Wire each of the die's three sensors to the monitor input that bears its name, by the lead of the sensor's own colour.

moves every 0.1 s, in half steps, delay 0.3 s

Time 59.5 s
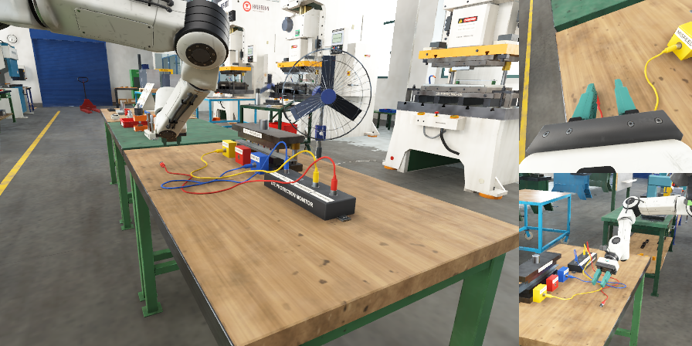C516 R422554519473561574594500535034e473481408

R490520503
R496510504
hold
R500502500
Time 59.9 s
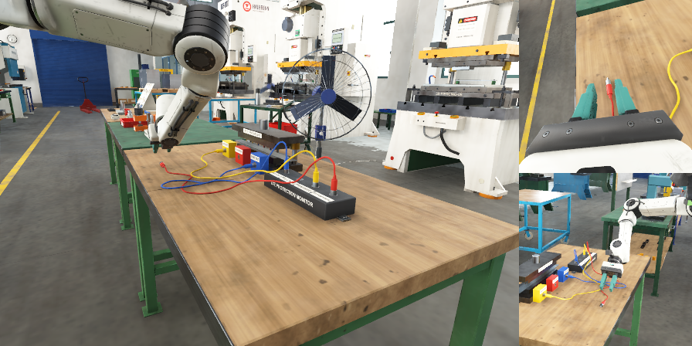C516 R417559516464561571589500545034e473485408

hold
hold
hold
R497508508
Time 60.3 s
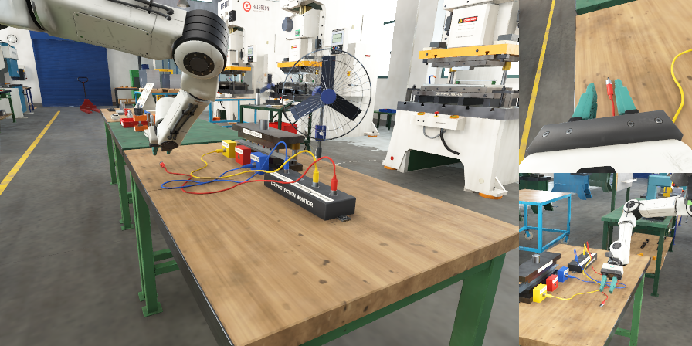C516 R417560516464561571589500545034e472486408

R495520514500500500496
R495534520
R495542522500502500493
R495542518
R497534512
